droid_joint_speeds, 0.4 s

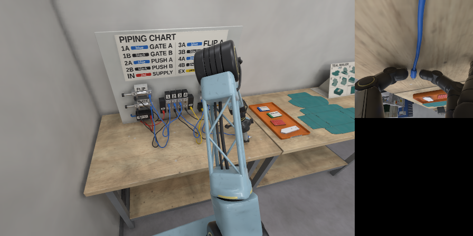R joints 5 41 -35 110 -7 26 0, 561 -452 9, -11 -44 -89, 91 -40 9, 23, tips 0 -24 158, 30 125 157, 0 22 160, -30 125 156. Torso joints 470. Base. Head -16 40. Camera 22 180 751, 74 -21 -64, -28 -96 0

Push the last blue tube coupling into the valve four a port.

[0.00, 0.00, 0.00, 0.00, 0.00, 0.00, 0.00, 0.94, 0.000, 0.006, 0.000, 0.000, 0.000, 0.000, 0.000, -0.012, 0.000, 0.000, 0.000, 0.000, 0.000, 0.000, 0.000, 0.000, 0.00, 0.00]
